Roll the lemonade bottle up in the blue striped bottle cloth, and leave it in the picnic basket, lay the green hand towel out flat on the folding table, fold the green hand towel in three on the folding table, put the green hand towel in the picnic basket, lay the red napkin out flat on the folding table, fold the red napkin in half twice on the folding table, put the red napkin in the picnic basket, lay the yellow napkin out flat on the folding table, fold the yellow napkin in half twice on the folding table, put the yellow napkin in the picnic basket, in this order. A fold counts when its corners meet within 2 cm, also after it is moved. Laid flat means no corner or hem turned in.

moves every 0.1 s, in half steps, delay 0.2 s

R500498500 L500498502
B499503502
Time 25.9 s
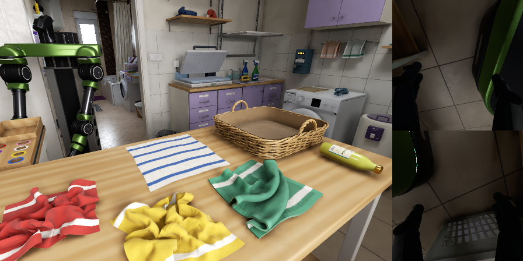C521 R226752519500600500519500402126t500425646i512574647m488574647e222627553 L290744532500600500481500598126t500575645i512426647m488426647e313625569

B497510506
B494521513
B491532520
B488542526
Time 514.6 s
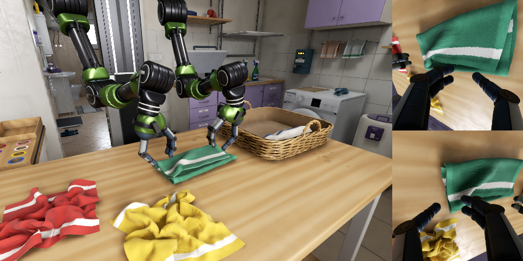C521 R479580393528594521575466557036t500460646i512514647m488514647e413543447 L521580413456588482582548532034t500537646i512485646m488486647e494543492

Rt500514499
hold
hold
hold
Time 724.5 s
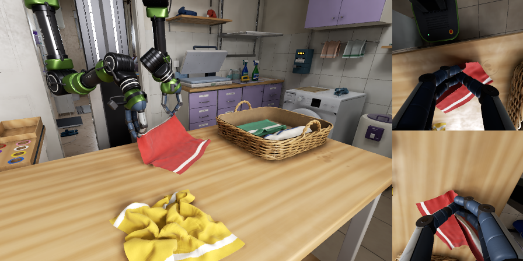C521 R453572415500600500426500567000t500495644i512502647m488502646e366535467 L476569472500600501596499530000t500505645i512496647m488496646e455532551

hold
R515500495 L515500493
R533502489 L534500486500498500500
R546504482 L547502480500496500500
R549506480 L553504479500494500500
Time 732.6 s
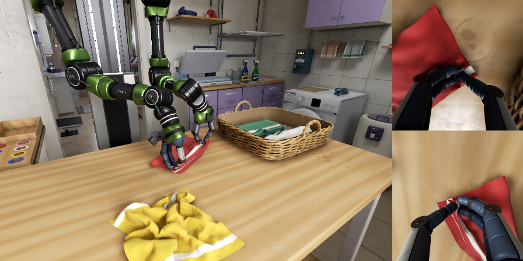C521 R484597404498600502429497570008t500487644i512512646m488512645e396527453 L511597459497600500590502544007t500512644i512488646m488488645e455536527

R503502495t500494501 L507502505t500511501i500495500m500494500
R503502495m500501500 L507502505t500501501i500502500m500501500
R505504495t500503499i500497499m500498499 L509504505t500488497i500511498m500511498
R503504495t500508498i500494498m500495498 L507504505t500477492i500519495m500519495
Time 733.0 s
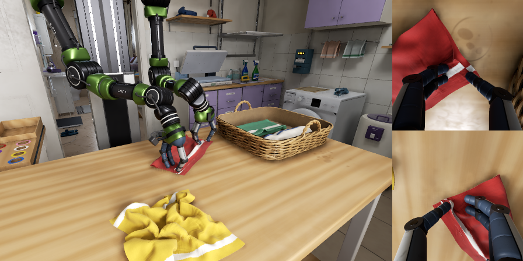C521 R485597403498600502429497570026t500478645i512521647m488522647e397526452 L512597460498600500590502544032t500524645i512475647m488475646e455535527

Rt500512497i500490497m500491498 Lt500473487i500522492m500523492
Rt500511497m500492498 Lt500483492i500515494m500515494
Rt500506499i500495499m500495499 L498498502t500496500i500505499m500505499
Rt500500501i500499501m500499501 Lt500502503i500500501m500500501
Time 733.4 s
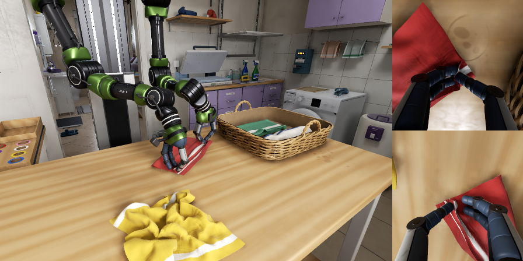C521 R486597402498600502429497570011t500487643i512515645m488516645e398526452 L513598460497600500590502544000t500504638i512492642m488492642e455536527

R498500502t500497502 L498500502t500505504i500498502m500498502
Rt500497502i500501501m500501501 L498502502t500506504i500498502m500498502
Rt500497502m500501501 Lt500506503i500497502m500497502
R498502500t500497502i500502501 L498502500t500504503i500497502
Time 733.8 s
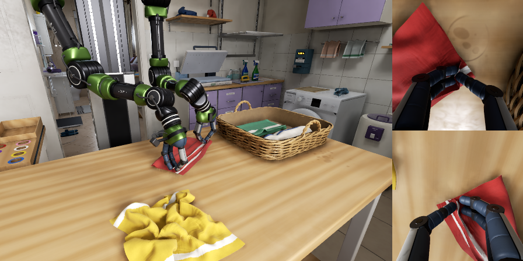C521 R486597403498600502429497570006t500489643i512512645m488514645e398526452 L513598460497600500590502544000t500506641i512491644m488490644e455535527

Lt500504502m500497502
Rt500497502 Li500497502
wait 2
R498502500 L498502500t500503502
R498498500 L498500500m500497502
R498496500 L498496500
R498492500 L498494500m500498501
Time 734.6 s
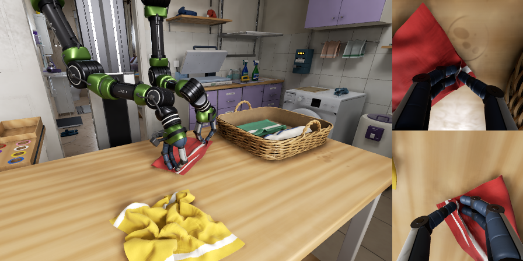C521 R486597403498600502429498570007t500489644i512513646m488514646e398526452 L513598460498600500590502544003t500510644i512490645m488489645e455535527

R498490500 L498490502
R498486502 L498488502
R498484502 L496484503
R498482502t500492501i500507501m500506501 L496482501t500509500i500492500m500492500
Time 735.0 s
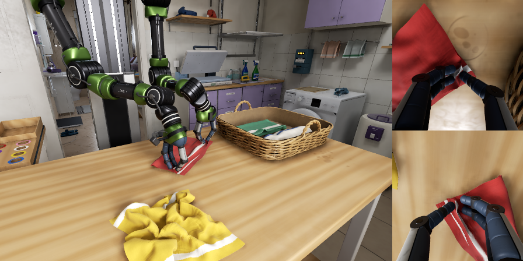C521 R486596402498600502429497570010t500486645i512513646m488514646e398526452 L513597460497600500590502544007t500512645i512488646m488487646e455536527

R498480500 L496480501
R498480500t500494500 L498480500
hold
Rm500501500
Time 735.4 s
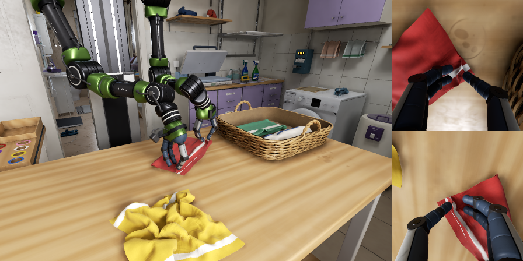C521 R486594403498600502429497570022t500480646i512519647m488519647e397526452 L513594460498600500590502544021t500519645i512482646m488481646e455535527

hold
L498496500
hold
hold
hold
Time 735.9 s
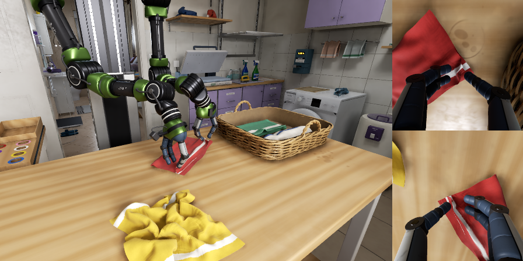C521 R486592402498600502429497570024t500479645i512520647m488520647e397526452 L513593460497600500590502544024t500521645i512480646m488480646e455535527

R496502501500496498500 L495504497500500498500
R494508501500490498500 L492508491
R492512501499486496500 L490510489499500496500
R492512501497484496500 L490512489
R494512501 L493512493
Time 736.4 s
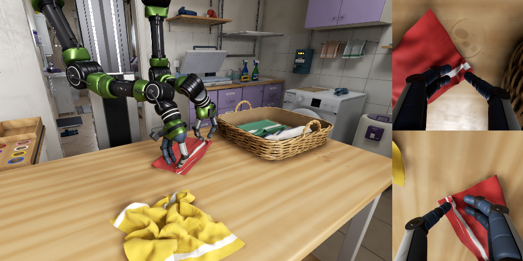C521 R486593402498600502428498569024t500479645i512520647m488520647e397526452 L513593460498600500590502544024t500521645i512480646m488480646e455535527

R496512501498492498500 L495512497
R498512500 L496510499
R498510502 L496510501
R498506500
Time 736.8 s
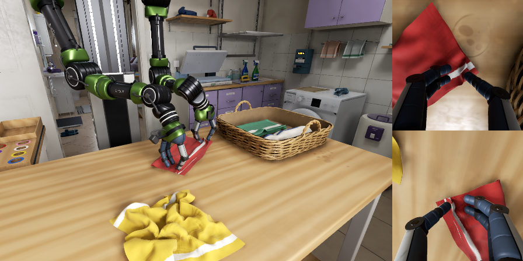C521 R485595402500600500423499564024t500479645i512520647m488520647e395527452 L512595458499600499590501544024t500521645i512480646m488480646e455535527

L498504502
hold
hold
hold
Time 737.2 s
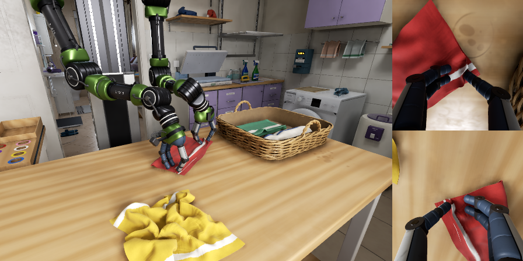C521 R485596402500600500422500563024t500479645i512520647m488520647e395527452 L512597458499600499590501544024t500521645i512480646m488480646e455535527

hold
R498500502 L498500500
R498502502
L498502500
R496502501 L498502500
R496504501 L498504500
L498504500
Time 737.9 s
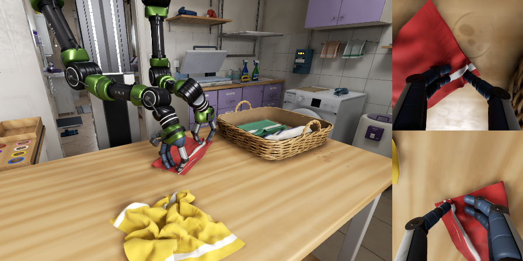C521 R485597403500600500422500563024t500479645i512520647m488520647e395527452 L512597458499600499590501544024t500521645i512480646m488480646e455535527

R498498500t500499500 L498498500t500501501
hold
hold
Ri500501500
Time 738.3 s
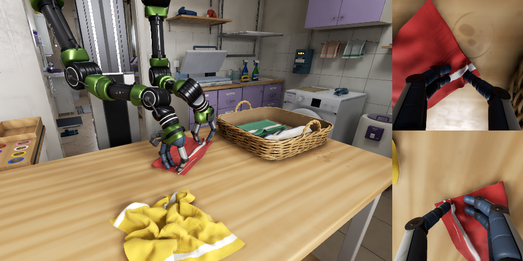C521 R485597403500600500422500563024t500478645i512520647m488520647e395527452 L512597458499600499590501544024t500521645i512480646m488480646e455535526

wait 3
R498500502
hold
R498502502 L498502502
hold
L498500502t500501500
hold
Rt500500501 L498500500
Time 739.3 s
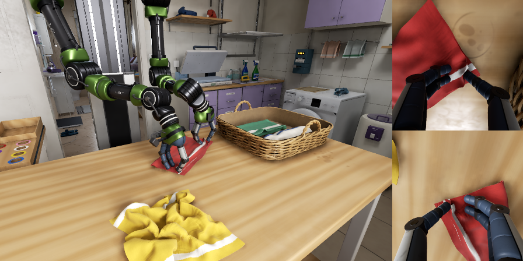C521 R485597402500600500422500563024t500479646i512521647m488520647e395527452 L512597458499600499590501544025t500522645i512480646m488480646e455535527

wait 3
R500502500t500499500i500501500m500501500 L500502502t500503500i500497500m500498500
R502502498t500489500i500509500m500510500 L503502504t500513500i500489500m500489500
R504502497t500484500i500511500m500512500 L507500505t500518500i500487500m500488500
R505502495t500483499i500511500 L507500505t500518500
R505502495t500491499i500509500m500507500 L509500507t500513500
R505502495t500497500i500507500m500505500 L507500507t500508500
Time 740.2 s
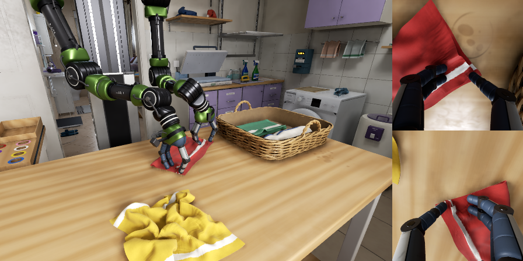C521 R486597402500600500422500563042t500469646i512527646m488528647e396527452 L513597458499600500590501544045t500533645i512470646m488471646e455535526

R506502497t500503500i500506500 L507500507t500503500i500501500m500501500
R504500497t500504500 L507500505t500489499i500507499m500507499
R502500498t500507499i500495500m500494499 Lt500477496i500515497m500515497
Rt500515497i500486498m500485498 Lt500468491i500522494m500522494
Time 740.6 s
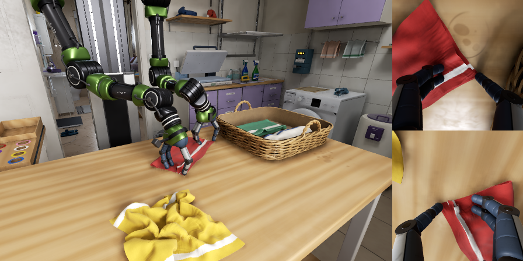C521 R487597401500600500422499563053t500464645i512534646m488534647e397526451 L514597459499600499590501544057t500542645i512467646m488468646e455535526

Rt500522494i500479496m500479496 Lt500476493i500518495m500518495
R500500500t500516496i500483497m500484497 Lt500490498i500510499m500510499
Rt500489503i500509502m500510502 Lt500521507i500481505m500480505
Ri500514503
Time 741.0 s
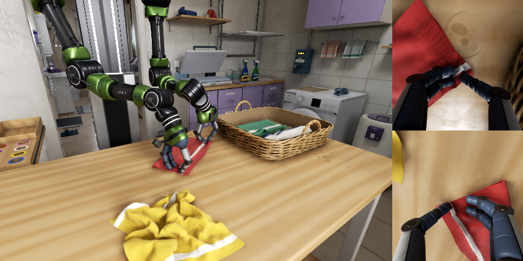C521 R487597401499600500422499563020t500482641i512520644m488519644e398525451 L515597459499600499590501544005t500511638i512488641m488489641e455536526

hold
Ri500508501m500509501 Lt500509502i500491501m500490501
Rt500497500i500506501m500506500 Lt500506501i500495500
Rt500498500m500505500 Lt500506500i500498500m500498500
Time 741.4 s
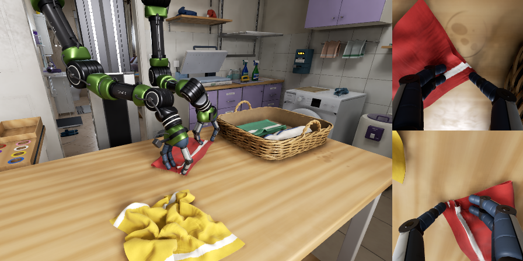C521 R487597401500600500422500563044t500469645i512530646m488529646e398525451 L515597459499600499590501544044t500531645i512470646m488469647e455535526

Rt500498500i500504501
Rt500499500
Lt500503501
Rt500504500i500497500m500497500 L498500502
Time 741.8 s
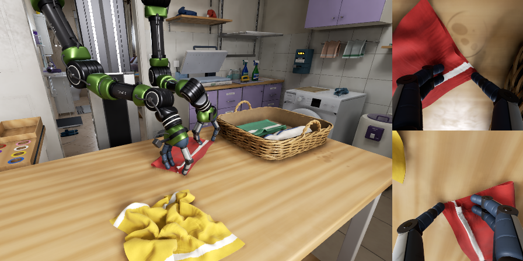C521 R488597401500600500422500563050t500466645i512533647m488534646e398525451 L515597459499600499590501544051t500535645i512467646m488467647e455535526

R496496501t500512500i500489500m500488500
R496490501i500489500
R498488500t500505500i500495500m500490500 Lt500501500
R498488500t500503500i500495500
R498490502502498500500t500506498i500495499m500497499
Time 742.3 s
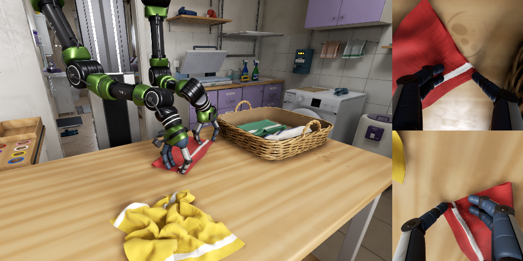C521 R487597401500600500422499563033t500475645i512526647m488526646e398525451 L515597459500600499590501544052t500536646i512467646m488467647e455536526

R499492504502498502500t500517494i500487496m500490496 Lt500500501
R499494504t500504499i500497499m500497499 Lt500499500
R497494507500498502500t500495502i500502501m500501501
R495496509
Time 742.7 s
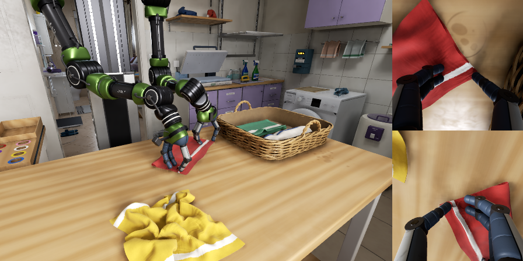C521 R487595401499600501422499563019t500483644i512519646m488520645e398526451 L515597459500600499590501544052t500536646i512467646m488467647e455535526

R496496511500498502500
R496498513502498502500
R494498513 Lt500499500
Ri500501500
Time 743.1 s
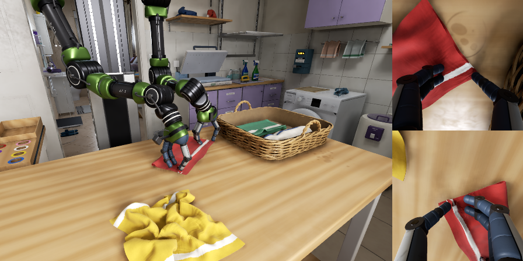C521 R487595402498600501422498562024t500479645i512520646m488520646e398526451 L515597459500600500590501544051t500535646i512467646m488467647e455535526

R497498505500498500500
hold
hold
Lt500499500
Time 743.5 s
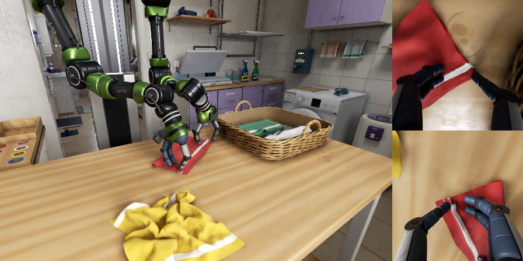C521 R487595403498600502421497561025t500478645i512521646m488520646e397526452 L515597460500600499590501544051t500535646i512467646m488467647e455535526

Lt500498500
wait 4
R496500503
R496504503
R494506503
R494508503
R496508503
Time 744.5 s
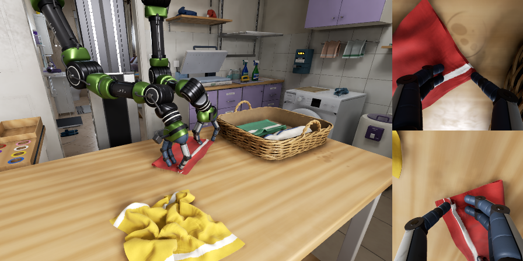C521 R487595403498600502421497561025t500478645i512521646m488520646e397526452 L515597460500600500590501544050t500534645i512467646m488467647e455535526

R496506503
R496506503
R498504500
R498504500
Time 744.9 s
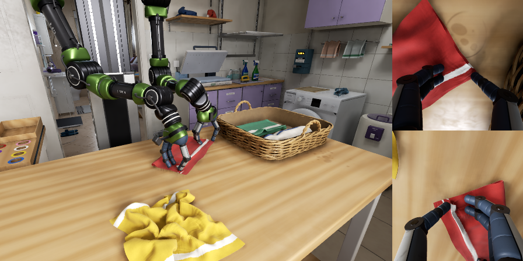C521 R486596404498600502421497561025t500478645i512521646m488520646e397526452 L515597460500600500590501544050t500534645i512467646m488467647e455535526

R498504500
hold
R498498500 L498498500t500499500
Lt500501500
Lt500501500
hold
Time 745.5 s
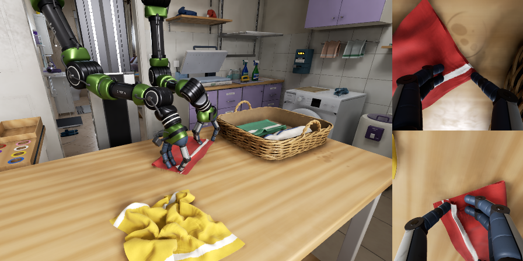C521 R486597404498600502421497561025t500478645i512521646m488520646e397526452 L515597460499600500590501544050t500534645i512467646m488467647e455535526

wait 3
R496500503t500499500
hold
R496502503
R498504502
Lt500499500
R498502500t500499501
Lt500499500
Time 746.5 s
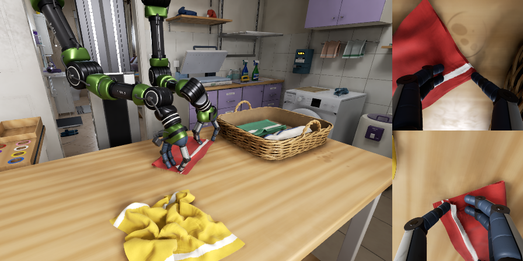C521 R486597404498600502421497561025t500478645i512521646m488520646e397526452 L515597459499600499590501544050t500534645i512467646m488467647e455535526

Lt500501500
Lt500501500
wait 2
R498502500t500493501i500505500m500506500
R502502500t500484500i500511500m500512500
R504502497t500483500
R505502495t500484500
R505502495t500490500
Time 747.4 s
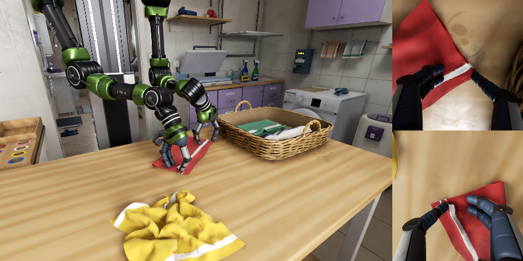C521 R486597404498600502421497561039t500471646i512527647m488527646e397526452 L515597460499600499590501544051t500534645i512467646m488467647e455535526

R505502495
R505502495t500497500
R503502495t500499500 Lt500499500
Rt500501500
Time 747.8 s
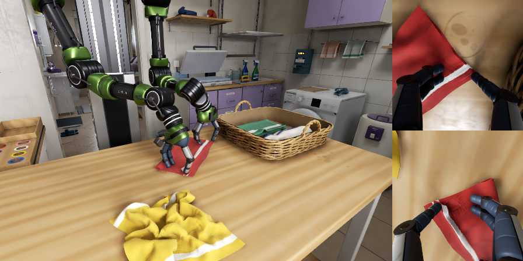C521 R488597403498600502421497561054t500461645i512532647m488532646e398525451 L515597459499600499590501544051t500534645i512467646m488467647e455535526

R500502498t500502500
Rt500503501
Rt500503501 Lt500501500
Rt500503501
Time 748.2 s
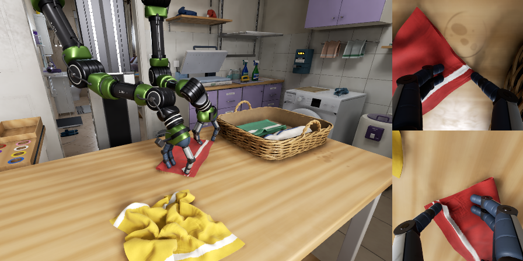C521 R488597402498600502421498561053t500462645i512532647m488532646e399525450 L515597459499600499590501544050t500534645i512467646m488467647e455535526

Rt500504500
Rt500504500
Rt500504500
hold
hold
Rt500502500
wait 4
Rt500501500
hold
Lt500499500
hold
hold
Rt500500499
hold
hold
Lt500501500
Rt500500501
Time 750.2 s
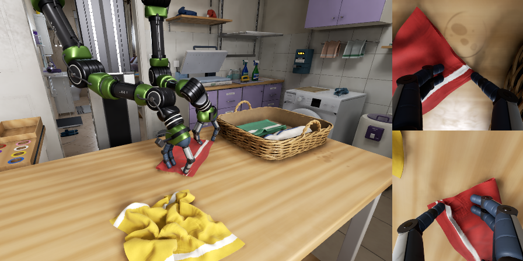C521 R488597402498600502421498561047t500467645i512532647m488532646e399525450 L515597459499600499590501544050t500534645i512467646m488467647e455535526

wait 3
R496502503500500500500
R496504503498502498500
R496506503
hold
hold
R496506503500500500500t500499500
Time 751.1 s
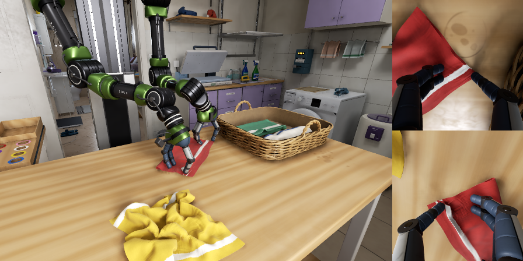C521 R489597402499600501421499561047t500467645i512532646m488532646e399525451 L515597459499600499590501544051t500534645i512467646m488467647e455535526

hold
hold
Rt500499501
hold
Ri500501501m500500501
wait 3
R498506500t500493500i500506500m500506500
R500506498t500491500i500509500m500508500
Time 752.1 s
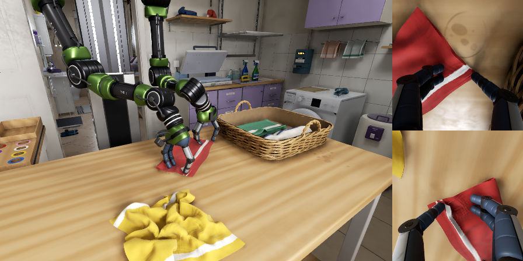C521 R489597402500600500421500561047t500467646i512532647m488532647e399525451 L515597459499600499590501544051t500534645i512467646m488467647e455535526

R504506497t500490500i500509500m500509500
R503506495t500492499i500508500m500507499
Rt500494500
Rm500504500
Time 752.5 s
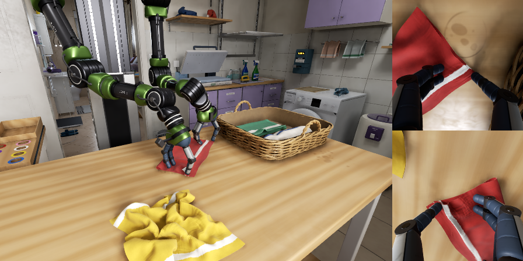C521 R489597402500600500421499561059t500461646i512538646m488538647e399525451 L515597459499600499590501544051t500534645i512467646m488467647e455535526

Rt500503500i500498500m500498500
Rt500510499i500492500m500491500
Rt500517498i500487499m500485499
Rt500517497i500485499m500485499
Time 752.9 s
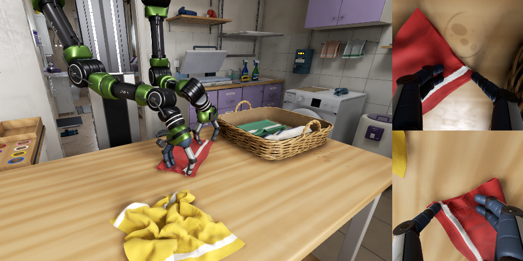C521 R490597401499600500421499561062t500460645i512539646m488540646e400524450 L515597460499600499590501544051t500535645i512467646m488467647e455535526

Rt500511498
Rt500505500i500493500m500493500
Rt500501501
Rt500499502i500498501
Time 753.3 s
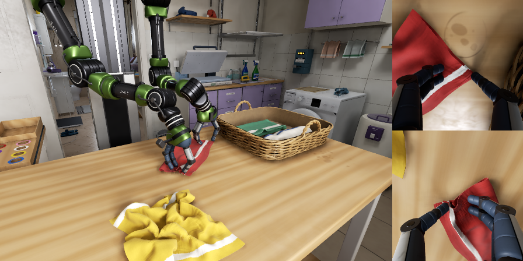C521 R489597401499600501421499561031t500477643i512526645m488526645e400524450 L515597459499600499590501544051t500535645i512467646m488467647e455536526

Rm500499501
Rt500498501
hold
R498502500500500498500t500494501i500504501m500504501
R498502500497500496500t500487501i500512501m500512501
Rt500482501i500517501m500517501
